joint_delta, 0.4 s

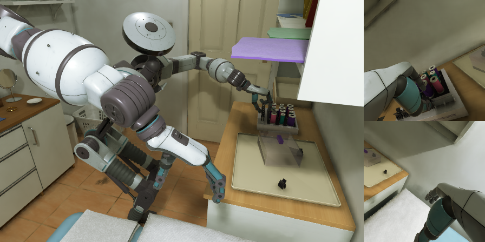R joints 66 138 -46 109 -36 39 153, 472 -684 290, 0 0 -100, 100 0 0, 119, tips 21 -14 152, 30 130 154, 6 130 155. L joints 118 69 -86 125 34 -64 75, 762 279 96, 32 -3 -95, -94 -8 -32, 17, tips 21 -32 153, 23 -84 155, 9 -54 92. Torso joints 279. Base. Camera 551 -1133 701, -18 87 -45, 98 20 0

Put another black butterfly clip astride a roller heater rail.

R501501500500500500500500 L554371505493547332568501t500500500i500499500m499500501 B500500500
